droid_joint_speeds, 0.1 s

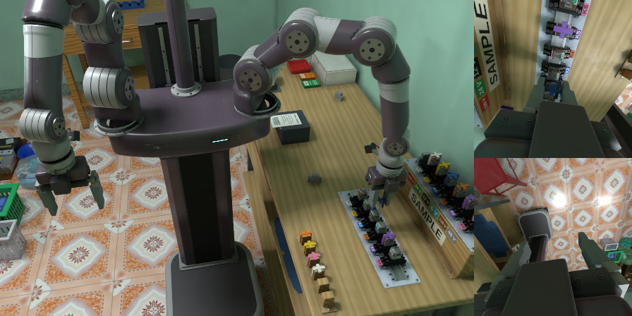R joints 20 -10 41 116 0 34 -20, 306 -277 324, 0 0 -100, 0 -100 0, 94. L joints 60 44 33 88 0 15 -60, 249 513 117, 0 0 -100, -1 -100 0, 33. Torso joints 856. Base. Camera 985 2 985, -75 10 -65, 16 99 -3

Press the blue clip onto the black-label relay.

[0.00, 0.00, 0.00, 0.00, 0.00, 0.00, 0.00, 0.00, 0.00, 0.00, 0.00, 0.00, 0.00, 0.00, 0.00, 0.76, 0.000, 0.000, 0.000, 0.00]
